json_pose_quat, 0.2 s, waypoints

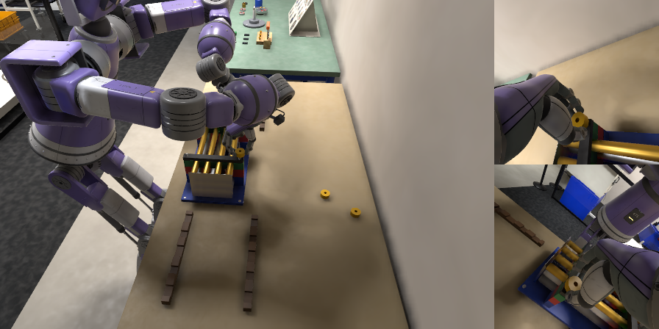R 462 -93 157, 0 0 -100, -99 -11 0, 22, tips 16 27 124, 24 64 126, 7 65 125, -10 43 56. L 462 88 156, -1 0 -100, -87 -50 1, 22, tips 15 -27 124, 24 -64 125, 6 -64 125, -10 -43 56. Base. Camera 545 -822 784, -6 73 -68, 100 8 0
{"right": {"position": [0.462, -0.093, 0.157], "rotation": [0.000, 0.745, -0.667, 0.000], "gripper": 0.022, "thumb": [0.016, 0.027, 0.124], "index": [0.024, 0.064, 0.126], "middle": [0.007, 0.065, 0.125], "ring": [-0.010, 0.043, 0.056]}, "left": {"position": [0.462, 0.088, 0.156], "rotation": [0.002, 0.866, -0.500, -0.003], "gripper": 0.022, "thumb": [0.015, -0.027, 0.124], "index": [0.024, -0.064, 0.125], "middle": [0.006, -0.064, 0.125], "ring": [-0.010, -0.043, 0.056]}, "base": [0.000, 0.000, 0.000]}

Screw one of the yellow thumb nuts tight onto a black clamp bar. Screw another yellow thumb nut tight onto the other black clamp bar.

{"right": {"position": [0.462, -0.093, 0.151], "rotation": [0.000, 0.739, -0.673, 0.000], "gripper": 0.008, "thumb": [0.018, 0.042, 0.120], "index": [0.023, 0.056, 0.123], "middle": [0.006, 0.058, 0.123]}, "left": {"position": [0.462, 0.088, 0.150], "rotation": [0.001, 0.862, -0.507, -0.001], "gripper": 0.007, "thumb": [0.015, -0.040, 0.121], "index": [0.023, -0.059, 0.124], "middle": [0.006, -0.056, 0.122]}}
